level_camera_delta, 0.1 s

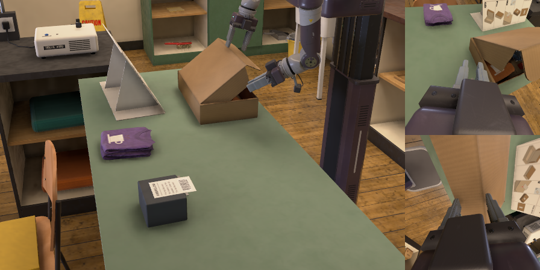R 128 594 1893, -29 96 -7, -92 -30 -24, 60. L 167 648 1601, -83 53 19, 23 0 97, 21. Base. Camera 815, 0 47 89, 100 1 0

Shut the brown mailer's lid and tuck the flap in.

R500500500 L477495498495513492495
